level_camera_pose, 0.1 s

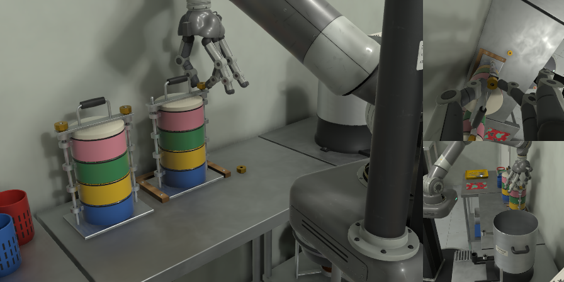R -34 297 1152, 0 100 0, 85 0 -52, 20, tips 0 -25 175, 30 102 174, 0 18 177, -30 95 176. Camera 559, -2 38 93, 100 4 0
R491574538500600500585500448020t500500500i500500500m500500500r500500500

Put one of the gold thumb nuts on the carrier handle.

R491575537500600500549500413005t500512496i500506496m500483493
